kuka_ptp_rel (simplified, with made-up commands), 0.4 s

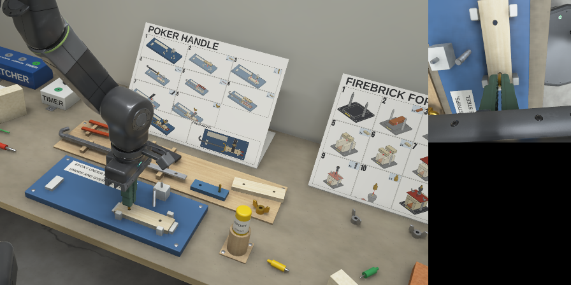R joints 52 40 106 0 34 73, 256 -356 61, 0 0 -100, -82 57 0, 4. Torso joints 471. Base. Camera -494 -298 772, 77 -24 -59, -23 -97 10

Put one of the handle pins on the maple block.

PTP_REL {A1 0.03, A2 2.32, A3 0.13, A4 0.03, A5 -2.42, A6 -0.06}
GRIP(0.0)
